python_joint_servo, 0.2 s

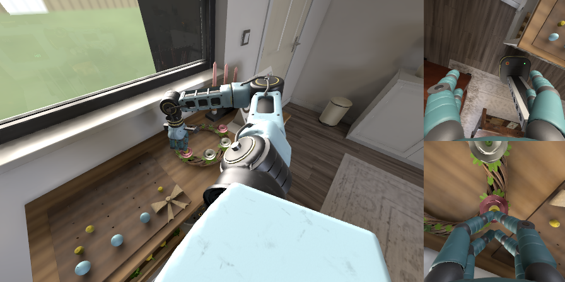R joints 48 92 -57 113 -92 81 98, 382 -427 97, 0 0 -100, -23 97 0, 0, tips 19 -6 131, 19 6 132, -19 6 131, -19 -6 131. L joints 119 81 -92 126 -70 108 -42, 345 306 283, 0 0 -100, 0 -100 0, 112, tips 19 66 131, 19 -66 131, -19 -66 131, -19 66 131. Torso joints 698. Base. Head -67 45. Camera 83 -74 581, 27 -65 -71, -92 -39 0
right.servo_j([0.832, 1.602, -0.996, 1.964, -1.610, 1.411, 1.713])
right.gripper.move(0.000)
right.move_thumb(0.019, -0.006, 0.131)
right.move_index(0.019, 0.006, 0.132)
right.move_middle(-0.019, 0.006, 0.131)
right.move_ring(-0.019, -0.006, 0.131)
left.servo_j([2.073, 1.409, -1.611, 2.199, -1.227, 1.886, -0.727])
left.gripper.move(0.112)
left.move_thumb(0.019, 0.066, 0.131)
left.move_index(0.019, -0.066, 0.131)
left.move_middle(-0.019, -0.066, 0.131)
left.move_ring(-0.019, 0.066, 0.131)
torso.move(0.698)
base.move(0.000, 0.000, 0.000)
head.move(-1.168, 0.790)

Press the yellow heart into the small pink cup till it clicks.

right.servo_j([0.851, 1.615, -0.974, 1.976, -1.590, 1.444, 1.712])
right.gripper.move(0.016)
right.move_thumb(0.019, -0.021, 0.131)
right.move_index(0.019, 0.020, 0.131)
right.move_middle(-0.019, 0.020, 0.131)
right.move_ring(-0.019, -0.021, 0.131)
left.servo_j([2.073, 1.411, -1.611, 2.200, -1.227, 1.886, -0.727])
